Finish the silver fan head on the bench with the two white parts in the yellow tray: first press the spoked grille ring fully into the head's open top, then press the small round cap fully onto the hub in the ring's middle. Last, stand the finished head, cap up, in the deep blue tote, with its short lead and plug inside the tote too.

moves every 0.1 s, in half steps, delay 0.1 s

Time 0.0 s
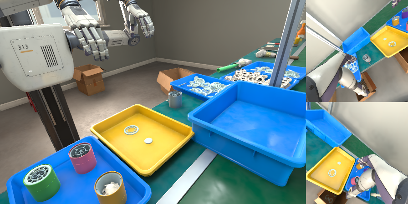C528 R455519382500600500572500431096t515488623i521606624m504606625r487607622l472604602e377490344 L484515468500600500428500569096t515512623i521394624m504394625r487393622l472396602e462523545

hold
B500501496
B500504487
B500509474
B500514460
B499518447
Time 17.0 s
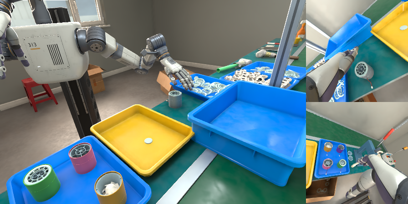C528 R410519354500600500517500401096t515488623i521606624m504606625r487607622l472604602e325490370 L520573434500600500428500570009t557404581i520381618m504379623r483374612l459388594e478567517

Lt471545504i497570507m502578454r507586461l517573481
Lt471539494i500540497m502536454r505552449l514555461
Lt480524494r503514464l509520462
Lt489512495i500504499m501501493
Lt494503496i500501500r500500495l501500493
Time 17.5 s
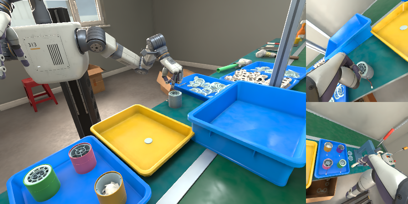C528 R410519354500600500517500401096t515488623i521606624m504606625r487607622l472604602e325490370 L520573434500600500428500570000t524455583i517451625m506456576r490460568l477461562e478567518

L500506500t497501498i500501500
L497518500t499500499
L497526500t499500499
L498526501
L500522500
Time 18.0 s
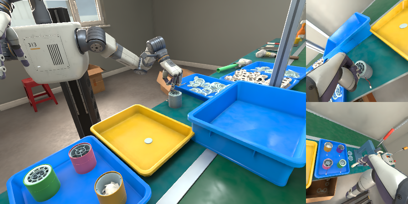C528 R410519354500600500517500401096t515488623i521606624m504606625r487607622l472604602e325490370 L519576434500600499428501570000t521456580i517453624m507457575r490460566l478462560e475568518

L498526501
L501534502
L500542503
L500546503
L497554502
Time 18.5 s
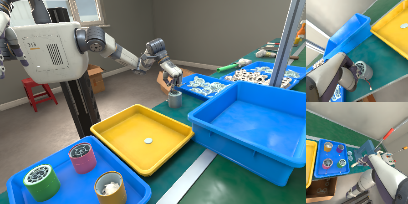C528 R409519354500600500517500401096t515488623i521606624m504606625r487607622l472604602e325490370 L520577433502600498428503569000t521456580i518458622m507457575r490460566l478462560e474569518

L498558504i499493502
hold
L497550505
L502522503i496480511
L504502502i495475515
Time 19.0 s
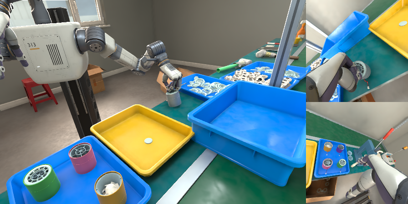C528 R409519354500600500517500401096t515488623i521606624m504606625r487607622l472604602e325490370 L519580433500600500428500570000t521456580i521472612m507457575r490460566l478462560e474570519

L504492502i495473514
L501488502i495474511
L501482502i496477508
L504480489e521484494
L508484468i498488503
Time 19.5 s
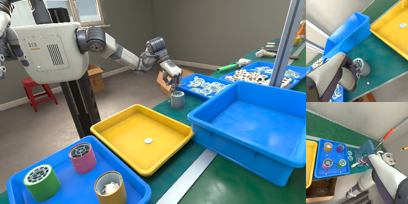C528 R410519354500600500517500401096t515488623i521606624m504606625r487607622l472604602e325490370 L519576433500600500428500569000t521456580i516443627m507457575r490460566l478462560e477568518

L508490455i500502500
L507494457i501507499
L505498468i501509498
Li501508498
Li501505499
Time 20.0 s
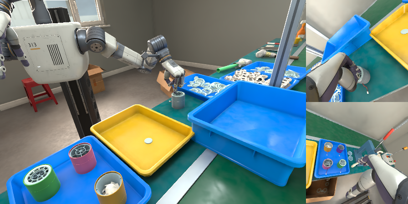C528 R410519354500600500517500401096t515488623i521606624m504606625r487607622l472604602e325490370 L521574425500600500428500569000t521456580i517448626m507457575r490460566l478462560e483565513

hold
hold
L508498494
L514496489
L517494486
L515496490
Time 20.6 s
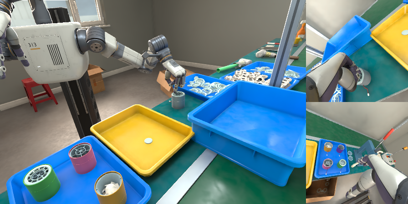C528 R410519354500600500517500401096t515488623i521606624m504606625r487607622l472604602e325490370 L522574424500600500428500570000t521456580i517452625m507457575r490460566l478462560e485564512

L511496494
hold
L500500500
hold
hold
L498512501
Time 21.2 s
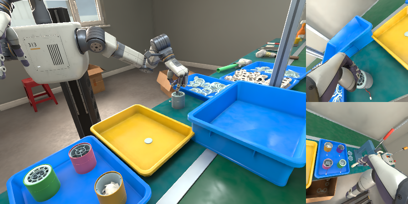C528 R410519354500600500517500401096t515488623i521606624m504606625r487607622l472604602e325490370 L524573423500600500428500570000t521456580i517452625m507457575r490460566l478462560e487563510

L498524501
L498528501
L500524500
L500522500i500501500
L498526501i500501500
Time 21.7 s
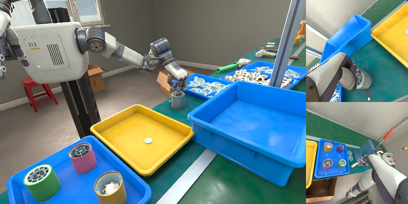C528 R410519354500600500517500401096t515488623i521606624m504606625r487607622l472604602e325490370 L524577422501600499428501570000t521456580i518454624m507457575r490460566l478462560e484565511

L500534503i500499500
L500542503i499498501
L498550504
L497556505i499497501
L497558505
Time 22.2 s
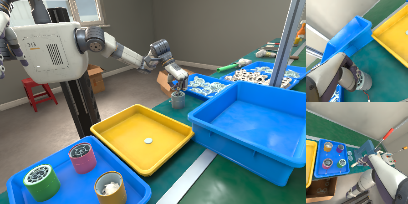C528 R409519355500600500517500401096t515488623i521606624m504606625r487607622l472604602e325490370 L525577422503600497428504569000t521456580i518457623m507457575r490460566l478462560e483566511

L497556505i499495502
L495546506i499494502
L495532506i499492503
L497520505i498491503
L498508504
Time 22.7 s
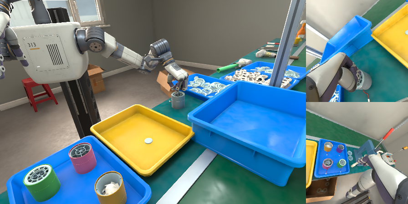C528 R410519354500600500517500401096t515488623i521606624m504606625r487607622l472604602e325491370 L524577422501600498428502569000t521456580i518455623m507457575r490460566l478462560e484566511

L500496503i499492502
L504486505i498491502e508486501
L518482514
L531486527i500499500
L535494531i500501500
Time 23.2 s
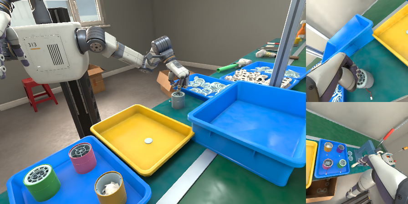C528 R410519354500600500517500401096t515488623i521606624m504606625r487607622l472604602e325490370 L527575425500600500428500570000t521456580i517451625m507457575r490460566l478462560e485564512

L531500527i500501500
L519500515
hold
hold
hold
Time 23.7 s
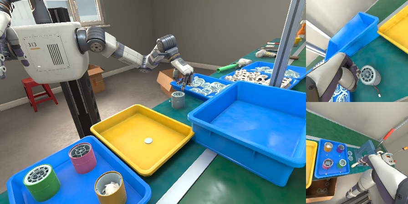C528 R410519354500600500517500401096t515488623i521606624m504606625r487607622l472604602e325490370 L531574429500600500428500570000t521456580i517452625m507457575r490460566l478462560e484564513

L500512500
L498522501
L498528501
L500526500
L498530501
L498540501
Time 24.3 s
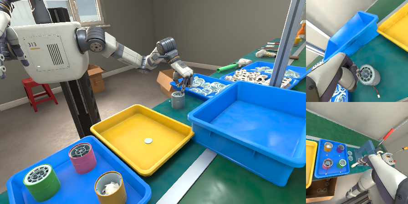C528 R410519354500600500517500401096t515488623i521606624m504606625r487607622l472604602e325490370 L532577429501600499428502570000t521456580i517454624m507457575r490460566l478462560e482565513

L498548501
L497556502
L497558502
L495556504
L495544504
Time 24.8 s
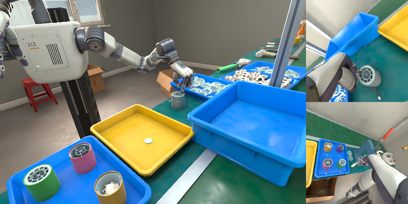C528 R409519355501600500517500401096t515488623i521606624m504606625r487607622l472604602e325490370 L532577428503600497428504569000t521456580i518456623m507457575r490460566l478462560e481566513

L495530504i499495502
L497518502i499495502
L496504501i499494502
L496488498i499493502
L494474492
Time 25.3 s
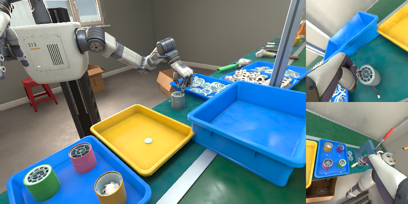C528 R410519354500600500517500401096t515488623i521606624m504606625r487607622l472604602e325490370 L531577429500600500428500570000t521456580i517452625m507457575r490460566l478462560e483565513

L489466483i500499500
L483468478i500501500e524480489
L488480484i500501500
L495494494
hold
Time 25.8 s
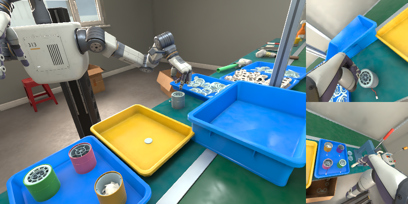C528 R410519354500600500517500401096t515488623i521606624m504606625r487607622l472604602e325490370 L529571425500600500428500570000t521456580i517452625m507457575r490460566l478462560e487562511

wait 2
Lt500500502i500496501
Lt499502517i498482504
Lt497518538i498468505
Lt495546541i498450500l501499500
Lt495551527i499460497
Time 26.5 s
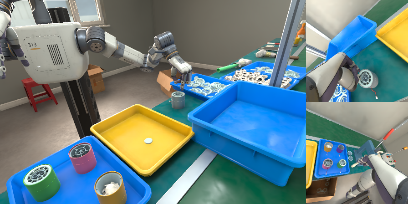C528 R410519354500600500517500401096t515488623i521606624m504606625r487607622l472604602e325490370 L529571425500600500428500570004t519463607i515431629m507457575r490460566l478462560e487562511

Lt497539507i500472495
Lt499519498
hold
hold
hold
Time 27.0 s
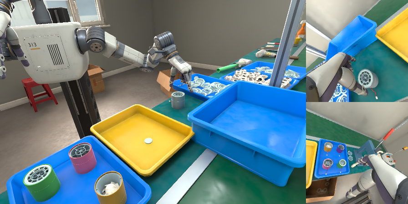C528 R410519354500600500517500401096t515488623i521606624m504606625r487607622l472604602e325490370 L529571425500600500428500570071t515512623i515396624m507457575r490460566l478461560e487562511

L488502479t500496501i500502501
L474502457t500484501i500512501
L457504429t500485500
L448506414t500488497i500512497
L444506402t500491491i500511488
